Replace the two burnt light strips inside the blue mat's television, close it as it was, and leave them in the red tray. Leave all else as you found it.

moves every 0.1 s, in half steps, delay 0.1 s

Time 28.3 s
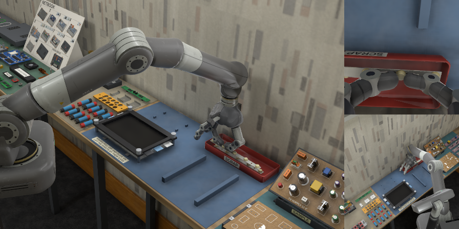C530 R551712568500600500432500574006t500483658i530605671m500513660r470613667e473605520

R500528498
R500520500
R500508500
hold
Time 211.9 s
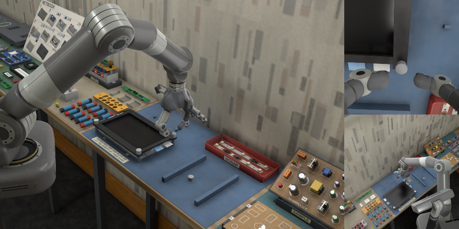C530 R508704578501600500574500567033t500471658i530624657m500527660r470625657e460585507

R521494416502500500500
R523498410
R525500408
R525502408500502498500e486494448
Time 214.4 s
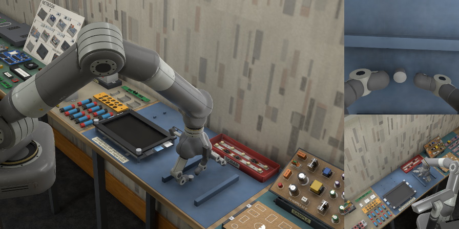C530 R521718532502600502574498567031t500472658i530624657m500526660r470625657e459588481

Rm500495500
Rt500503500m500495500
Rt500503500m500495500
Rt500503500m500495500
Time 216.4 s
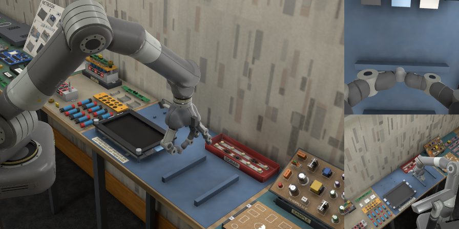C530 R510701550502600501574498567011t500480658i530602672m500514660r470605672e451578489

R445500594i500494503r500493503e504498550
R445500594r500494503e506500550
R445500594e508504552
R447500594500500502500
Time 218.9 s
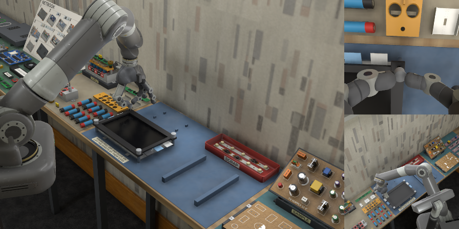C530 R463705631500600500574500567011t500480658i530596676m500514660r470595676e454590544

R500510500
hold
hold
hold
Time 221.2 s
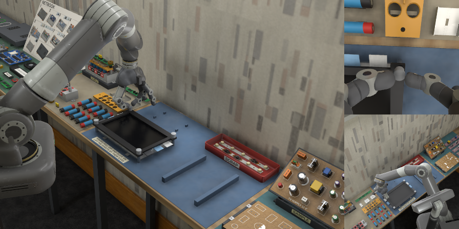C530 R463707631500600500574500567015t500477659i530596676m500516661r470596676e454591544

Rt500495499i500520488r500517491
Ri500522486r500517490
Ri500515489r500516489
Ri500510492r500511491
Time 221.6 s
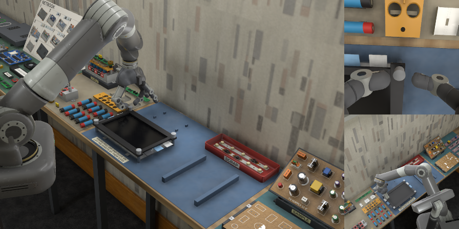C530 R463707631500600500574500567030t500472658i530616664m500525661r470613667e454591544

Ri500506495m500500499r500509492
Ri500504497r500504496
Ri500502498
Rt500501500r500505496
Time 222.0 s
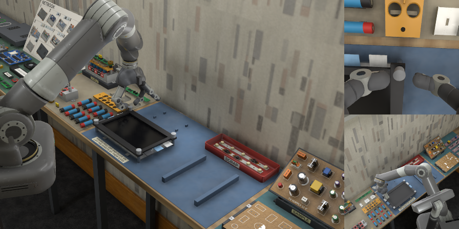C530 R463707631500600500574500567030t500472658i530624657m500525660r470619662e454591544

hold
Ri500504496r500505496
R500498500t500496500i500505496m500505500
R500486500t500489503m500513506
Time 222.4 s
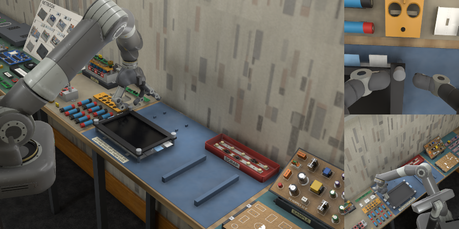C530 R463707631500600500574500567030t500472658i530620661m500525660r470623659e454591544

R500468498t500486511i500504496m500518516
R496444490t500484516i500501499e488474476
R490428478m500509510
R480428456t500494507
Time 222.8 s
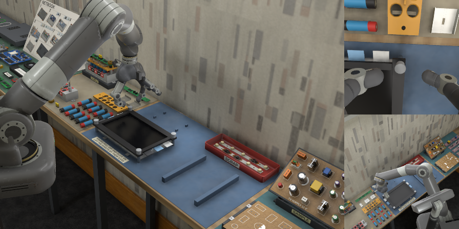C530 R462700630500600500574500567060t500459667i530624657m500543673r470625657e452587542

R470440434m500501501
R463452420
R459460414t500501499
R459464412t500500499e440446428
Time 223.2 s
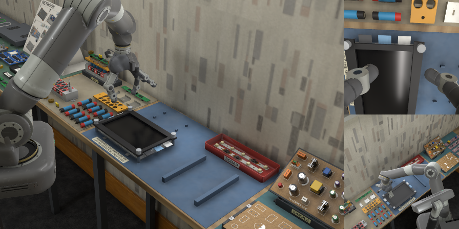C530 R456687617501600501574499567070t500452675i530625657m500546677r470625657e443574528

R459466414e432450430
R468472430e434460448
R476480450e444472466
R488490474e470488482
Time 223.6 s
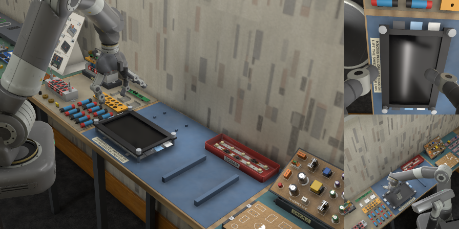C530 R447679598501600501574499567070t500452674i530624657m500546677r470625657e424562512

Re494498494
hold
hold
hold
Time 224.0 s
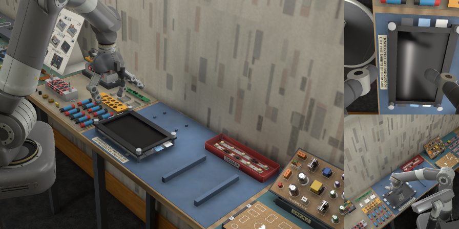C530 R447678596500600500574500567070t500452674i530624657m500546677r470625657e423561512

hold
hold
hold
hold
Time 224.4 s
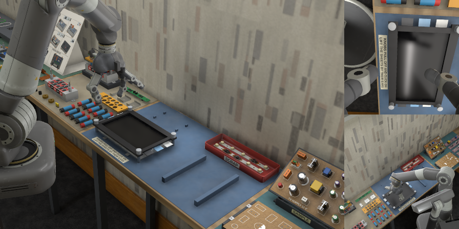C530 R447678596500600500574500567070t500452674i530624657m500546677r470625657e424561512

hold
hold
hold
hold
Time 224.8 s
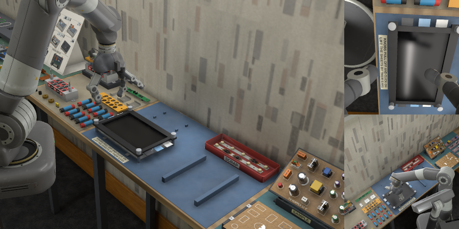C530 R447678596500600500574500567070t500452674i530624657m500546677r470625657e424561512

done
